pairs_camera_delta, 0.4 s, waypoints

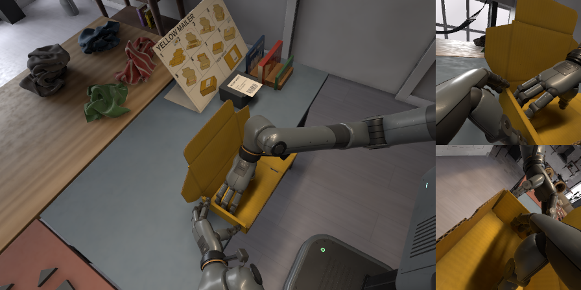R 71 147 817, 1 54 84, -56 70 -45, 96, tips 17 -28 114, 31 120 115, 6 121 116, -19 121 112. L 10 203 740, 44 -22 87, 79 56 -26, 96, tips 16 9 123, 29 -105 124, 6 -105 124, -18 -103 121. Base. Camera 794, -10 -55 -83

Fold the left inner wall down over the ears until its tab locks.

R: position x=+4 y=-3 z=-1 rotation rx=+0.5 ry=+0.2 rz=-0.2 thumb thumb_x=+0 thumb_y=-1 thumb_z=+0 index index_x=+0 index_y=+0 index_z=+0 middle middle_x=+0 middle_y=+8 middle_z=-4 ring ring_x=+0 ring_y=+1 ring_z=+0 | L: position x=+4 y=+1 z=+9 rotation rx=-1.4 ry=+1.7 rz=-1.0 grip=-15 thumb thumb_x=+5 thumb_y=-6 thumb_z=+1 index index_x=+0 index_y=+5 index_z=+1 middle middle_x=+0 middle_y=+5 middle_z=+1 ring ring_x=+0 ring_y=+1 ring_z=+0 | base forward=+0 left=+0 turn_left=+0.0
